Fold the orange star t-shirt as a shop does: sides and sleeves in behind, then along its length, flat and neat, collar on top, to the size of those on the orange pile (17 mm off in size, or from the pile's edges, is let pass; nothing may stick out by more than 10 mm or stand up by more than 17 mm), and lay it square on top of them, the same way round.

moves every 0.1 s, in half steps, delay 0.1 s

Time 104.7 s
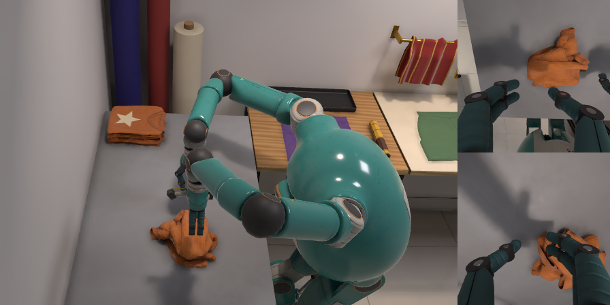C541 R496806546496599490577497436039t500471646i512527647m488527647e519751624 L502783491500600500495500600046t500532646i512469646m488469646e537704427

R505508489497468503500
R507508490497470503500
R507508490497470503500
R507508492498468501500
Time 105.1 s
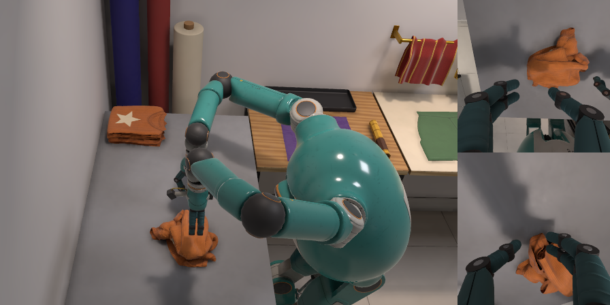C541 R498808543496599487590498457039t500471646i512527647m488527647e519753623 L502783491500600500495500600046t500532646i512469646m488469646e537704427

R507508492498468501500
R505508489497470503500e499500498
R505508489497468503500
R507508490497470503500
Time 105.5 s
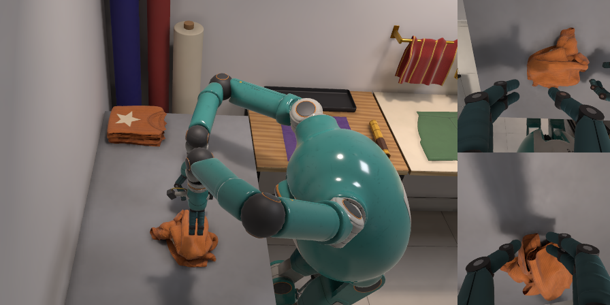C541 R499810541498599484598499479039t500471646i512527647m488527647e519754623 L502783491500600500495500600046t500532646i512469646m488469646e537704427

R504506493498482501500
hold
hold
hold
